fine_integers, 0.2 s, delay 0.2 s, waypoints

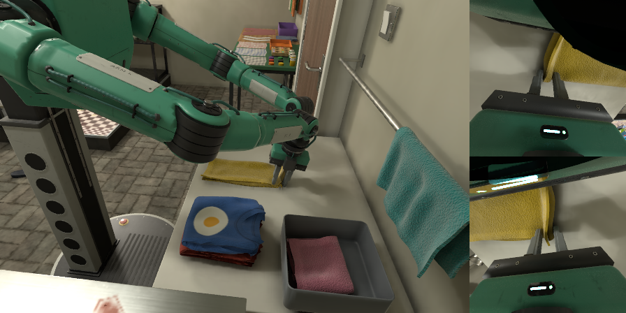R 641 -16 16, -18 0 -98, 98 0 -18, 24. L 650 79 16, -15 -10 -98, -99 1 15, 23. Base. Camera 561 -734 571, -8 83 -55, 99 11 3
64065,-1617,1592,-21231,-21288,1976,2428,65020,7888,1637,20931,-20983,-451,2294,0,0,0

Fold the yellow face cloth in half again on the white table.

63508,-1625,1178,-21042,-21095,2373,1796,64744,7880,1598,20852,-20861,-623,1893,13,1,-1
